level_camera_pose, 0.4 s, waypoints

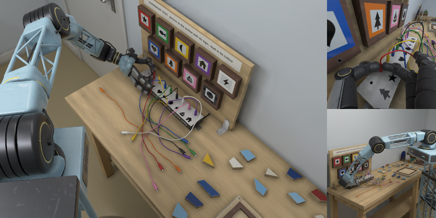R -48 1087 1028, 91 32 -26, -29 5 -96, 3, tips 0 -16 159, 30 95 177, 0 11 162, -30 94 177. Base. Camera 1156, 0 80 60, 100 0 0
R488772507591532474471505404003t500500500i500500500m500500500r500500500 B500500500

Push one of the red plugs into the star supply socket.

R488773507591532474471505404000t500520486i500499500m500467473r500499500
